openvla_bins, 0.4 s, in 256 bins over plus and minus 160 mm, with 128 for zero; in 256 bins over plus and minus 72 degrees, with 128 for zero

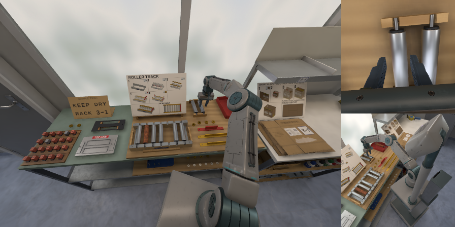R 266 -68 931, 0 67 74, -100 6 -5, 39. Base. Head 18 48. Camera 734, 0 -67 -74

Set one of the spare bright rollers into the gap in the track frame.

127 131 133 128 128 128 90 128 128 128 128 128
